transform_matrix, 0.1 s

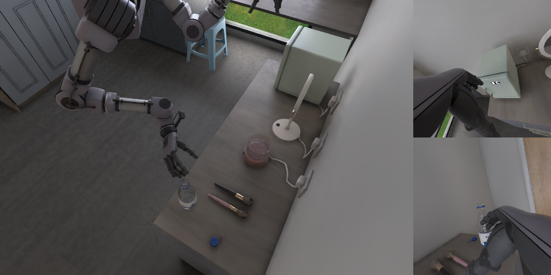R 209 -408 136, 68 -53 -51, -39 -84 36, 86, tips 15 -4 124, 25 97 125, 5 97 125, -15 97 122, -38 96 106. L 555 198 383, 0 0 -100, -100 0 0, 96, tips 15 12 123, 26 -105 124, 5 -106 125, -16 -106 122, -40 -102 103. Base. Camera 248 -839 930, 3 57 -82, 100 -5 0
right matrix: 0.625 -0.392 0.675 0.209 0.046 -0.845 -0.533 -0.408 0.779 0.365 -0.510 0.136; gripper: 0.086; thumb: 0.015 -0.004 0.124; index: 0.025 0.097 0.125; middle: 0.005 0.097 0.125; ring: -0.015 0.097 0.122; little: -0.038 0.096 0.106
left matrix: 0.000 -1.000 0.000 0.555 -1.000 0.000 0.001 0.198 -0.001 0.000 -1.000 0.383; gripper: 0.096; thumb: 0.015 0.012 0.123; index: 0.026 -0.105 0.124; middle: 0.005 -0.106 0.125; ring: -0.016 -0.106 0.122; little: -0.040 -0.102 0.103
base: 0.000 0.000 0.000

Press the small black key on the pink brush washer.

right matrix: 0.651 -0.270 0.709 0.230 0.189 -0.847 -0.497 -0.392 0.735 0.457 -0.501 0.128; gripper: 0.087; ring: -0.015 0.098 0.122; little: -0.038 0.095 0.107
left matrix: 0.000 -1.000 0.000 0.555 -1.000 0.000 0.000 0.198 0.000 0.000 -1.000 0.384
